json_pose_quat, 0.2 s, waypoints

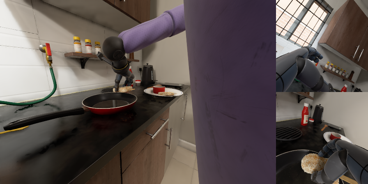R 565 -407 95, 41 -7 -91, -2 -100 7, 41, tips 17 9 106, 26 65 107, 7 65 107. L 398 -34 407, 30 -94 -13, -90 -24 -35, 83, tips 17 11 104, 26 -92 107, 7 -92 107. Camera 228 -76 183, 57 -79 -23, -81 -59 0
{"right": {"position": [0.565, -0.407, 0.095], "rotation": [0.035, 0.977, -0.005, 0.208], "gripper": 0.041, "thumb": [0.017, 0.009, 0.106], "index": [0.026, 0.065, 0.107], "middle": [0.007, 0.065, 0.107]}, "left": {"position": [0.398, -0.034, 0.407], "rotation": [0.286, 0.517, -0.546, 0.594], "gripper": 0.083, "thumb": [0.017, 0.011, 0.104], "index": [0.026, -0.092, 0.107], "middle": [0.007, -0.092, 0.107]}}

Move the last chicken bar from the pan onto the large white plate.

{"right": {"position": [0.544, -0.458, 0.095], "rotation": [0.048, 0.978, -0.025, 0.202], "gripper": 0.038, "thumb": [0.017, 0.011, 0.106], "index": [0.026, 0.064, 0.107], "middle": [0.007, 0.064, 0.106]}, "left": {"position": [0.399, -0.034, 0.408]}}
